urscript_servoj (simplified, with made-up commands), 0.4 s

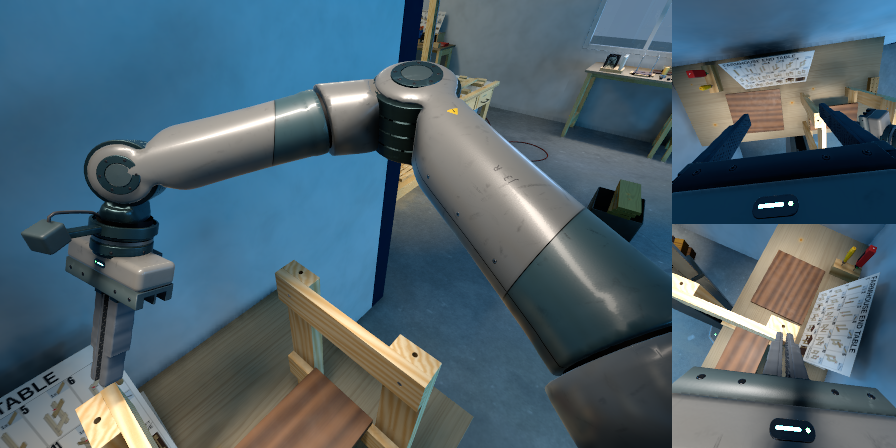R joints 102 5 -98 97 124 -61 128, 437 187 517, -35 35 -87, 71 70 0, 6. L joints 134 63 -101 107 118 -111 -102, 470 400 724, 0 0 -100, 51 -86 0, 128. Torso joints 904. Base. Head -18 37. Camera 139 -23 923, 75 -25 -61, -31 -95 0
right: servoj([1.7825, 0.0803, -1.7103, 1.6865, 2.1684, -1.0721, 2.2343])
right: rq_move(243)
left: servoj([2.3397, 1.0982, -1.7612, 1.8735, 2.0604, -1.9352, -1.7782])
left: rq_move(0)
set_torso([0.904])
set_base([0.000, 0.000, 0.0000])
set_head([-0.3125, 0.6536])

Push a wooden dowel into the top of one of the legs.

right: servoj([1.7826, 0.0279, -1.7212, 1.7093, 2.1423, -1.0214, 2.2987])
right: rq_move(255)
left: servoj([2.3398, 1.0992, -1.7612, 1.8735, 2.0601, -1.9355, -1.7788])
set_base([0.000, 0.000, -0.0001])
set_head([-0.3103, 0.6546])
